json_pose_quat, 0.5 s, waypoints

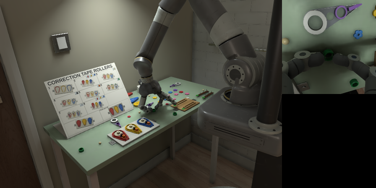R 510 -30 13, -6 -15 -99, -37 -91 16, 14, tips 0 -20 158, 30 115 165, 0 17 161, -30 114 166. Base. Camera -177 801 569, 63 -67 -39, -75 -66 -7
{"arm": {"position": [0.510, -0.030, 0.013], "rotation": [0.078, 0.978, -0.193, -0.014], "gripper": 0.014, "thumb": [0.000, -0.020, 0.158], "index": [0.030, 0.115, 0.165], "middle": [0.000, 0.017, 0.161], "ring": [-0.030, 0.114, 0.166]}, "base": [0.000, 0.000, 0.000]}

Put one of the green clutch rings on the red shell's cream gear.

{"arm": {"position": [0.506, 0.031, 0.052], "rotation": [0.061, 0.998, -0.020, -0.001], "gripper": 0.000, "thumb": [0.000, -0.018, 0.157], "index": [0.030, 0.112, 0.167], "middle": [0.000, 0.013, 0.159], "ring": [-0.030, 0.106, 0.170]}}
